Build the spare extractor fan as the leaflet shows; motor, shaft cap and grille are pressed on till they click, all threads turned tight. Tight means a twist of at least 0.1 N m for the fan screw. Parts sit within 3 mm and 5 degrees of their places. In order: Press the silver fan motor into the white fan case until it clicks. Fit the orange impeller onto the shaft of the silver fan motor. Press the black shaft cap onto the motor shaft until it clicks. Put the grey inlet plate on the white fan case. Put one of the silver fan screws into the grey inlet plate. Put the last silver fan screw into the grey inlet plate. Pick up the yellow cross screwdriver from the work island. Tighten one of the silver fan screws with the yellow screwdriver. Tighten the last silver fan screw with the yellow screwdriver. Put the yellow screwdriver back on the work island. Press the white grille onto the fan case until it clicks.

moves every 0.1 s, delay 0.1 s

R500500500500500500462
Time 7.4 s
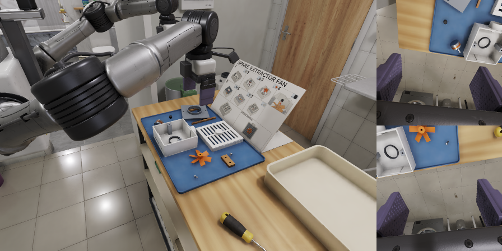C535 R508568386500600500543500410094e461536320 L480564488500600500543500410094e402532507

R495507508500498500500
R487519519499494499500
R479530531498491498500
R474537538498489497500
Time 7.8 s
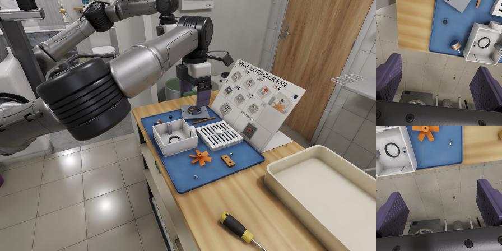C535 R504574391501600499548498412091e462537321 L480564488500600500543500410094e402532507

R472540541498488498500e510503524
R472542542497488498500e510502529
R472541542497488498500e511504533
R471541542498488497500e511507536
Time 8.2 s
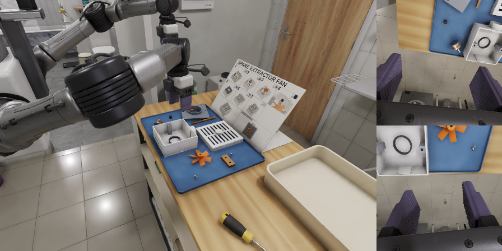C535 R492591408505600495562493422056e466538331 L480564488500600500543500410094e402533507

R471541542498488497500e510507540
R471541542498488498500
R472541542498488498500
R472541542498488498500
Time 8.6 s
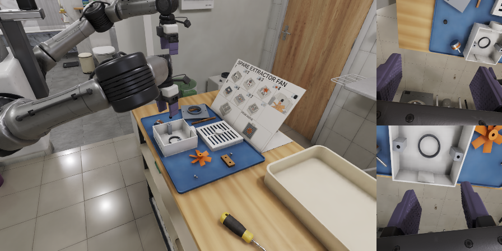C535 R480608426510599493574488434056e471541348 L480564488500600500543500410094e402532507

R472541542498488497500e502515553
R472540542498488497500e499516554
R475536537498489498500e497517548
R480529529499492498500e496515537
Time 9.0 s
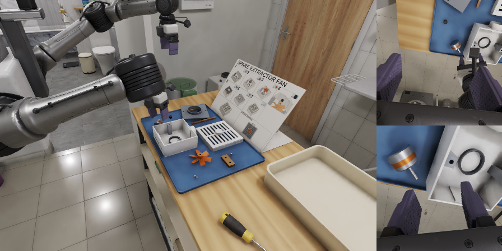C535 R468625444515598491584483449056e472548370 L480564488500600500543500410094e402532507

R487518518499495499500
hold
hold
hold
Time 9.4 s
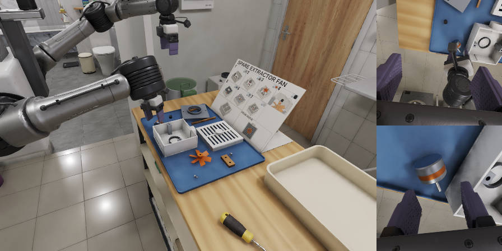C535 R464632450517598491587481454056e471553381 L480564488500600500543500410094e402532507

R501499501500499500514
R503495506500495500500
R505494510500490500500
R505511509500489500500
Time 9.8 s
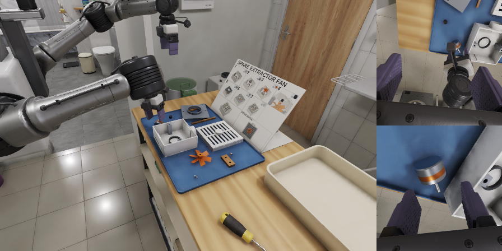C535 R465630452517598492589481459061e471553381 L480564488500600500543500410094e402532508

R503531505500492500500
R500537502500496500500
R500528500
R500514500
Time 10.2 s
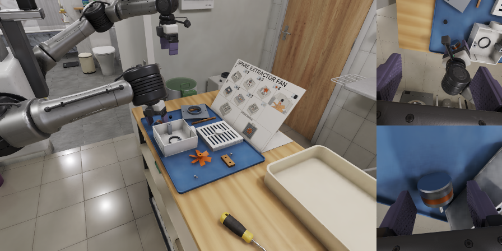C535 R466641454518598493593481468070e471559384 L480564488500600500543500410094e402532508

hold
R500500500
hold
R500500500500500500464 L500500500500500500462
hold
R500501500
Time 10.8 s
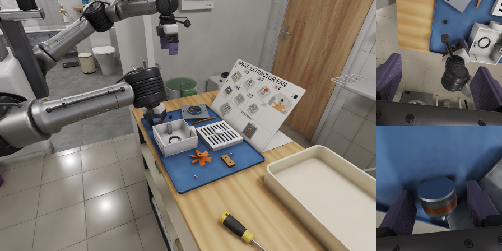C535 R466644454518598494593481468070e472562385 L480564488500600500543500410094e402532508

hold
hold
hold
hold
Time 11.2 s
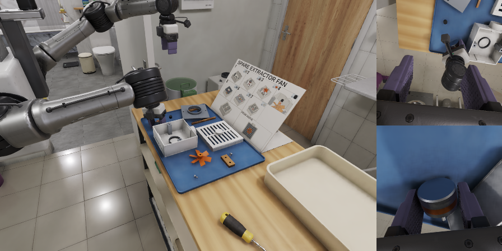C535 R466644454518598494593481468044e472562385 L480564488500600500543500410062e402532507

hold
R500498500 L499502498498501500500
R500489500 L496515488491508499500
R500478500502499500500 L492530477481516498500
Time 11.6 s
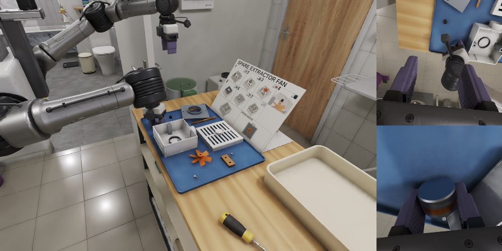C535 R466644454518598493593481468042e472562385 L480565487500600499542499409056e402533508

R501466498513497499500e503477474 L488542468473522498500
R501458496525495498500e508477450 L485547462468526497500
R502452493538494497500e511487426 L484550458466528497500
R501451492545492497500e510503413 L484548459467527497500
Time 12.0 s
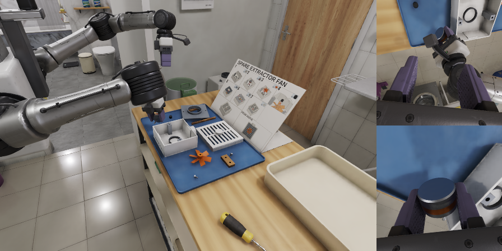C535 R466631453519597512594485468042e473554374 L475580475498594466515466407056e400547520

R499457492542492498500e505515423 L486540467472523497500
R499466494532494499500 L489530476478517498500
R500481498518496499500 L494516488488510499500
hold
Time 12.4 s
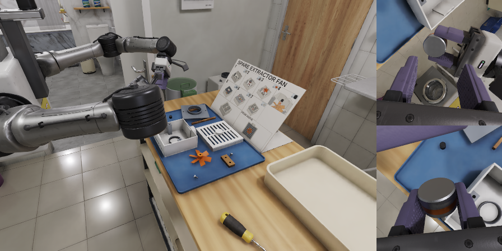C535 R466613450518575564596499473042e475558344 L469597461484573434484432428056e402569524

R500499501
L500500501
L499502499500499500460
L498508492500499500460
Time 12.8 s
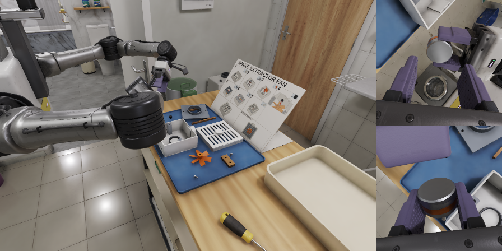C535 R466612450518571568597500475042e475559341 L469598460482571432482430431056e402571524

L496515485500499500460
L495518482500500500460e502505498
L495518484500500500460
L498510490500500499467
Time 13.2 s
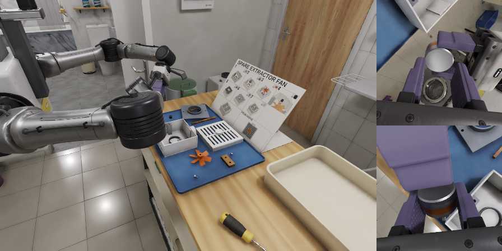C535 R466612450518571568597500475042e475559341 L467604455483571432483430431033e403573524

L499504496
L500500500500500500500
hold
hold
